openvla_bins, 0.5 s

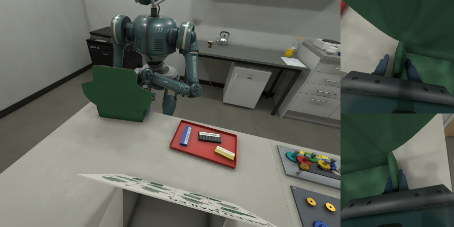R -383 -27 884, -12 99 11, -99 -12 7, 9. L -152 -4 861, -13 99 11, -99 -13 8, 45. Base. Camera 1387, 6 -77 -63

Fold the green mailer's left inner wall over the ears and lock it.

128 128 128 128 128 128 0 127 132 131 128 128 127 0 128 128 128
